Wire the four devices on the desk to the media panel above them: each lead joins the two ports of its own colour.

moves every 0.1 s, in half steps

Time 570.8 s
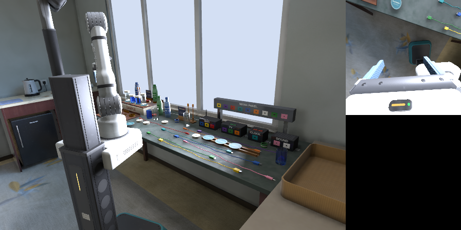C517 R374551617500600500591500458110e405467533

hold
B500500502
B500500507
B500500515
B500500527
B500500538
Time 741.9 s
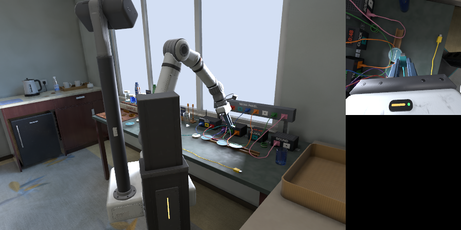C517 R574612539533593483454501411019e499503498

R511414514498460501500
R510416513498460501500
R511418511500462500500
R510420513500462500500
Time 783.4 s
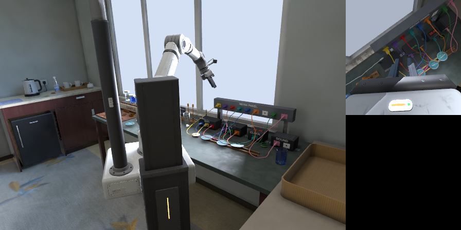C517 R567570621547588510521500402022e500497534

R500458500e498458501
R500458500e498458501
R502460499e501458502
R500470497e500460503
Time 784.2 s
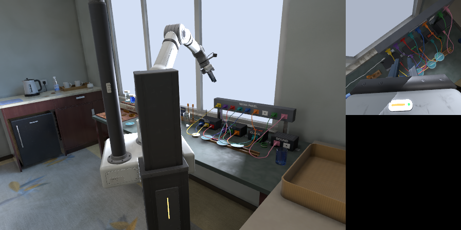C517 R566561621547588510521500402022e500485535

hold
hold
hold
B504500500
B510500500
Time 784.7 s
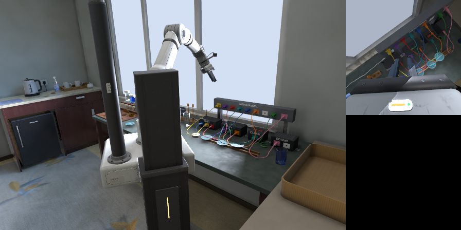C517 R566560622547588510521500402022e500485535

B516500500
R498502504499502498500 B522500500
B529500501
R498500501500500500500 B535500501
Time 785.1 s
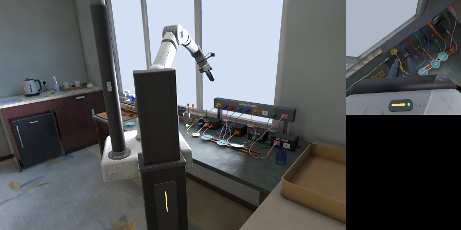C517 R564560632548587509520500402022e498485544

B539500501
B543500501
R502498499 B547500502
B549500502
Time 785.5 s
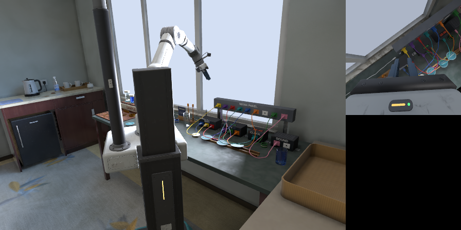C517 R560560649547588510520500402022e494485560

B550500502
B551500503
B551500503
B550501503
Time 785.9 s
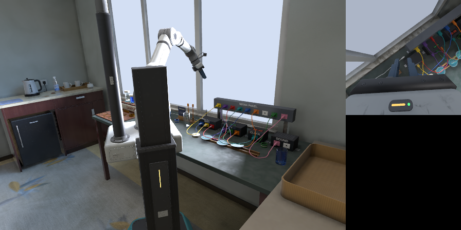C517 R556560669547588510520500402022e490485580

B547501503
B544501503
B539501501
B535501500
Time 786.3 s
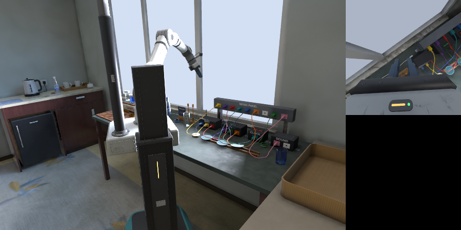C517 R551560687547588510521500402022e485485598

B529501499
B523501499
B517501499
B510501499
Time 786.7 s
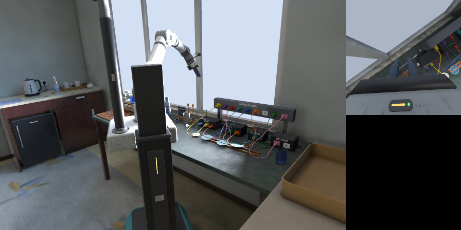C517 R549560696547588510521500402022e483485608

hold
hold
hold
hold
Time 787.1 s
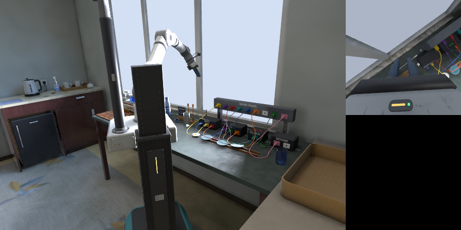C517 R549560696547588510521500402022e483485609

R505512493500510500500 B500500500
R513526484500520500500
R520540477500532500500
R525548473500538500500
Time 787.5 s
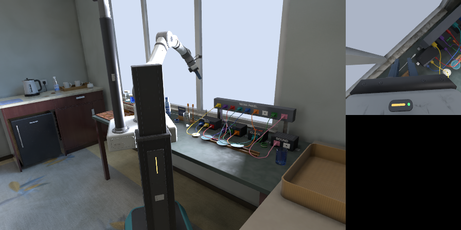C517 R552566693548588502505500400022e484487610

R526552469500540500500
R526552469500542500500
R526552469500542500500
R526554469500542500500
